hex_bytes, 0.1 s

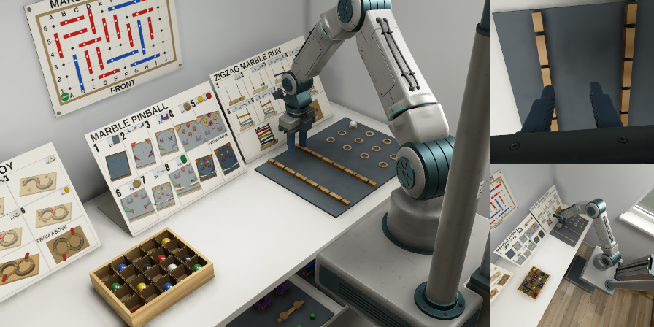R 107 898 1383, 0 100 4, 74 -2 67, 38. Base. Camera 1741, -3 57 82, 100 6 0

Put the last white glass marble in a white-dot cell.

81692D8117F380A7FEA6B800800800
